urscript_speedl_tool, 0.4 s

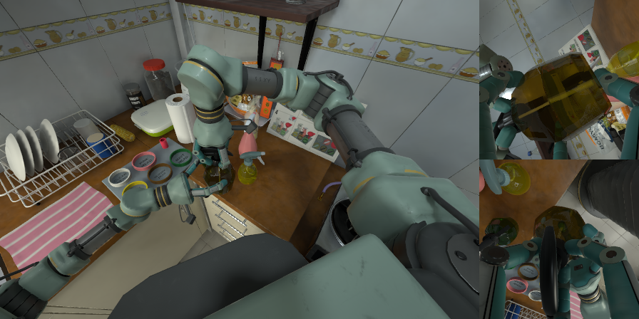R -61 383 333, 0 100 2, -50 2 -87, 30, tips 0 -28 147, 17 6 145, -15 16 144. L -65 462 329, 91 1 41, 0 100 -2, 93, tips 0 54 146, 45 -29 144, -50 -26 148. Base. Head -22 49. Camera 672, 0 75 66, 100 0 0

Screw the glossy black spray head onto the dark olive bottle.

speedl(in_tool([0.001, -0.001, -0.001, 0.00, 0.00, -0.27]), a=5) # right
rq_move(229) # right
set_thumb([0.000, -0.007, 0.004]) # right
set_index([0.013, 0.003, 0.011]) # right
set_middle([-0.009, 0.008, 0.009]) # right
speedl(in_tool([0.000, 0.000, 0.000, 0.00, 0.00, 0.00]), a=5) # left
rq_move(115) # left
set_thumb([0.000, 0.000, 0.000]) # left
set_index([0.002, 0.003, 0.000]) # left
set_middle([0.002, -0.003, -0.001]) # left
set_base([0.000, 0.000, 0.000])
set_head([0.00, 0.00])
